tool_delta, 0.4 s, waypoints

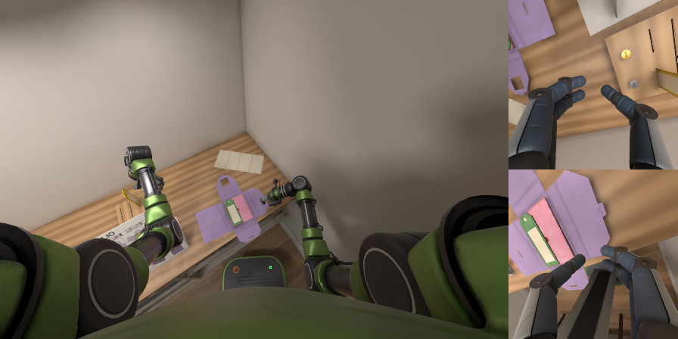R 74 869 335, -33 94 2, 94 33 14, 22, tips 0 -20 146, 12 19 147, -12 19 147. L -495 776 379, 16 98 -11, -98 15 -11, 22, tips 0 20 145, 12 -19 146, -12 -19 146. Base. Camera 1776, 0 85 53, 100 0 0

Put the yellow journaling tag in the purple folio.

R500500500500500500501t500500500i500500500m500500500 L504614446492480459500t500500500i500500500m500500500
